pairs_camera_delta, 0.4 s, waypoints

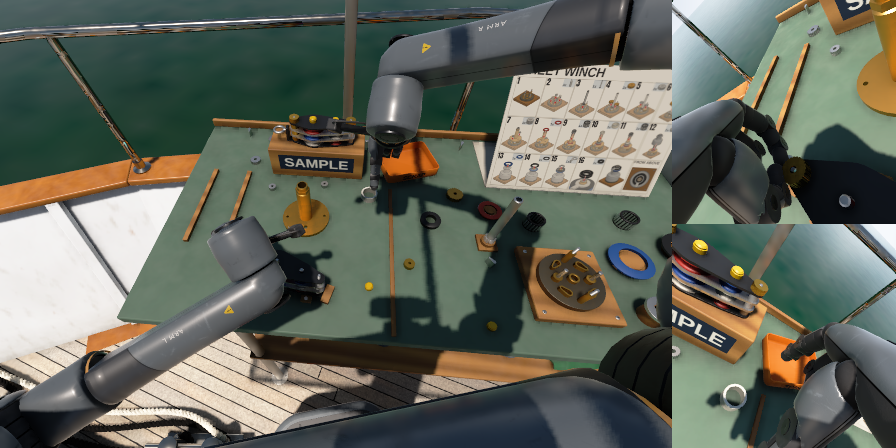R 93 -128 644, 0 59 81, 26 -78 57, 71, tips 17 -13 122, 29 105 124, 6 44 75, -13 40 67. L -183 66 630, -3 58 81, 59 66 -46, 0, tips 16 -45 103, 25 -55 106, 6 -44 65, -13 -41 58. Base. Head -10 54. Camera 609, 0 -59 -81

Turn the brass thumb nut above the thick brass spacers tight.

R: position x=+0 y=+0 z=-1 rotation rx=+0.1 ry=+0.0 rz=+0.0 thumb thumb_x=+0 thumb_y=+0 thumb_z=+0 index index_x=+0 index_y=+0 index_z=+0 middle middle_x=+0 middle_y=+0 middle_z=+1 ring ring_x=+0 ring_y=+0 ring_z=+0 | L: position x=+0 y=+0 z=-1 thumb thumb_x=+4 thumb_y=-9 thumb_z=-4 index index_x=-1 index_y=+14 index_z=-5 middle middle_x=+0 middle_y=-1 middle_z=-1 ring ring_x=+0 ring_y=-2 ring_z=-2 | base forward=+0 left=+0 turn_left=+0.0
